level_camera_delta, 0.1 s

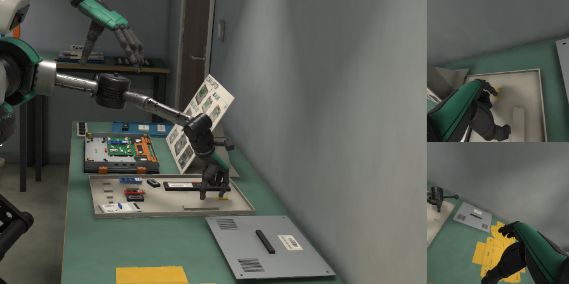R -201 215 1303, 0 100 0, 100 0 -7, 96, tips 15 -12 123, 21 106 124, 4 106 125, -13 107 122, -28 104 102. L 48 631 1662, -11 99 -13, -62 -17 -76, 47, tips 15 -4 123, 15 -90 123, 6 -44 74, -10 -40 66, -22 -39 60. Base. Camera 658, 2 27 96, 100 -8 0

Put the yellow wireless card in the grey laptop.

R500500500 L480500497500500501499t500500500i500500501m500500500r499499500l500500500 B500500500
